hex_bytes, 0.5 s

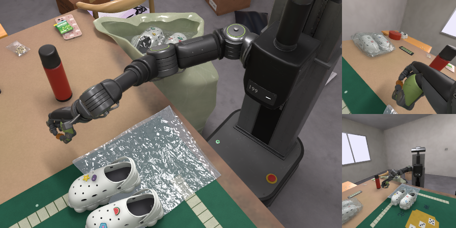R -319 857 556, -24 91 -34, -76 4 65, 7, tips 18 33 98, 21 63 97, 6 50 68, -12 47 61, -26 44 55. Camera 982, 0 80 60, 100 -1 0

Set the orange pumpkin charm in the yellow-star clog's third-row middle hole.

97742F8DDAE97B8471ED7800800800800800800800800800800800800800800800
